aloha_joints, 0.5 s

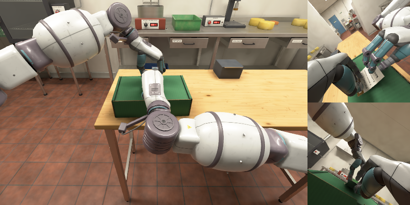R joints 98 34 -79 127 -27 -87 81, 760 12 121, 87 2 -50, 50 1 87, 15, tips 22 39 153, 30 75 154, 6 75 154. L joints 122 30 -74 77 108 -74 -42, 837 11 106, 1 0 -100, -4 100 0, 14, tips 21 -41 153, 30 -75 154, 5 -75 154. Torso joints 290. Base. Head 0 37. Camera 262 0 413, 80 0 -60, 0 -100 0
[2.121, 0.515, -1.292, 1.349, 1.876, -1.297, -0.735, 0.12, 0.021, -0.041, 0.153, 0.030, -0.075, 0.154, 0.005, -0.075, 0.154, 1.719, 0.600, -1.378, 2.220, -0.476, -1.511, 1.417, 0.13, 0.022, 0.039, 0.153, 0.030, 0.075, 0.154, 0.006, 0.075, 0.154, 0.290, 0.000, 0.000, 0.000, -0.001, 0.650]

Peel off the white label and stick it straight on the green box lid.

[2.115, 0.516, -1.293, 1.351, 1.872, -1.293, -0.736, 0.00, 0.023, -0.054, 0.149, 0.030, -0.067, 0.151, 0.006, -0.070, 0.153, 1.719, 0.600, -1.378, 2.220, -0.476, -1.510, 1.417, 0.13, 0.022, 0.040, 0.153, 0.030, 0.074, 0.155, 0.006, 0.075, 0.154, 0.290, 0.000, 0.000, 0.000, -0.001, 0.649]
